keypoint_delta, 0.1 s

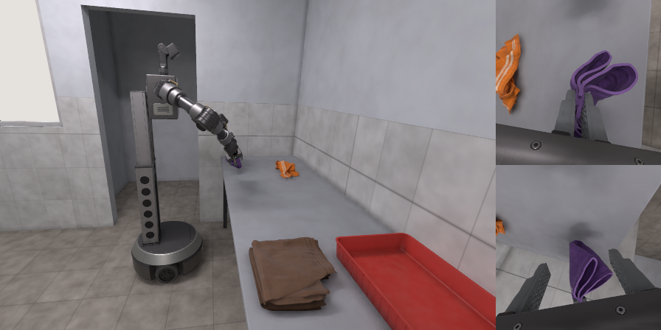R -66 492 1626, 13 65 75, -87 44 -23, 79. L -101 444 1806, 50 84 -21, -85 53 7, 9. Base. Camera 638, 1 30 95, 100 -4 0

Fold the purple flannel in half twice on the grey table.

R500500499 L501499500502499498495504499 B500500500
